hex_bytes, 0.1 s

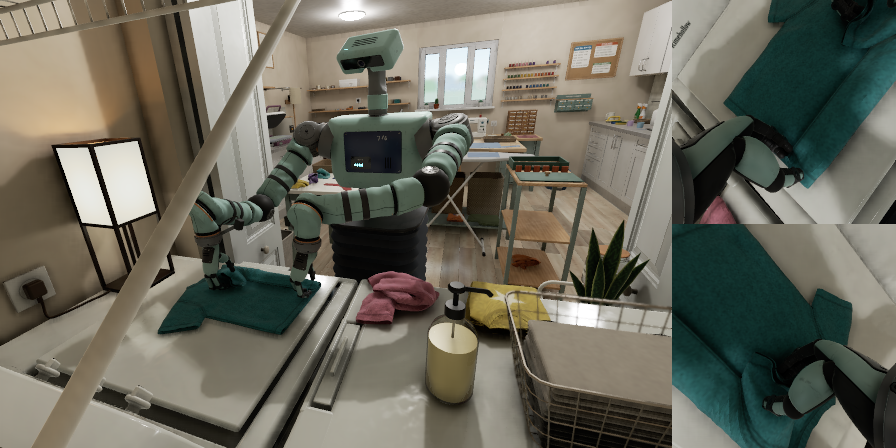R -316 428 776, 22 81 54, -31 59 -75, 34, tips 12 16 104, 17 64 105, 3 62 105. L -93 430 724, 22 83 51, 45 -55 71, 25, tips 13 -21 104, 18 -57 105, 3 -59 105. Base. Camera 470, -2 35 94, 100 6 0

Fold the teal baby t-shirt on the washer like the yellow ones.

8018057F48268017FF9468008008008008008008008008008017FA7FA7E87FC7FCA4E800800800800800800800800800800800800
